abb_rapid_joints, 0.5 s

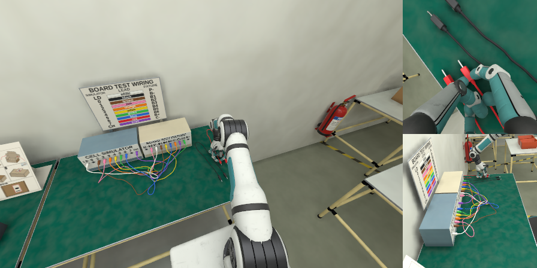R joints 15 70 60 -5 73 -9, 615 -175 867, -40 3 -91, 91 -6 -41, 39, tips 0 28 100, 12 -2 144, 16 22 109, -16 22 108, -11 -1 143. Torso joints 780. Base. Camera 23 159 1731, 69 -24 -68, -32 -95 0
MoveAbsJ [15.5,70.2,60.0,-4.9,73.3,-9.5], vmax, fine, tool0;
g_MoveTo 39.0;
Set_thumb [0.0,27.8,100.0];
Set_index [12.0,-2.0,144.1];
Set_middle [16.1,22.2,108.6];
Set_ring [-16.0,22.1,108.2];
Set_little [-10.7,-1.5,143.1];
Set_torso [779.6];
Set_base [0.0,0.0,0.0];

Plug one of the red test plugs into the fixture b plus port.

MoveAbsJ [15.6,61.4,67.1,-4.6,72.5,-9.8], vmax, fine, tool0;
g_MoveTo 39.4;
Set_thumb [0.0,28.5,99.8];
Set_index [-1.1,-0.2,136.4];
Set_middle [15.7,22.2,109.0];
Set_ring [-15.6,22.2,107.8];
Set_little [1.3,-1.2,135.8];
Set_base [0.1,0.1,0.0];
